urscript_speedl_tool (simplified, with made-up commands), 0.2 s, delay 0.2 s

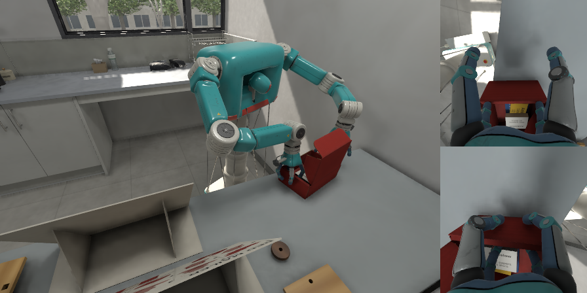R 293 584 616, 8 98 -15, 20 13 97, 45, tips 0 -29 123, 29 0 124, 0 29 123, -29 0 123. L 527 549 752, -2 100 -2, 98 2 -19, 126, tips 0 73 123, 73 0 123, 0 -73 123, -72 0 124. Base. Camera 630, 0 57 82, 100 0 0

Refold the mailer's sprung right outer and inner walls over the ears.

right: speedl(in_tool([-0.003, -0.016, -0.074, -0.09, 0.09, 0.00]), a=5)
right: rq_move(136)
right: set_thumb([0.000, -0.016, 0.000])
right: set_index([0.015, 0.000, 0.000])
right: set_middle([0.000, 0.015, 0.000])
right: set_ring([-0.015, 0.000, 0.000])
left: speedl(in_tool([0.000, 0.000, 0.000, 0.00, 0.00, 0.00]), a=5)
left: rq_move(17)
left: set_thumb([0.000, 0.000, 0.000])
left: set_index([0.000, 0.000, 0.000])
left: set_middle([0.000, 0.000, 0.000])
left: set_ring([0.000, 0.000, 0.000])
set_base([0.000, 0.000, 0.00])
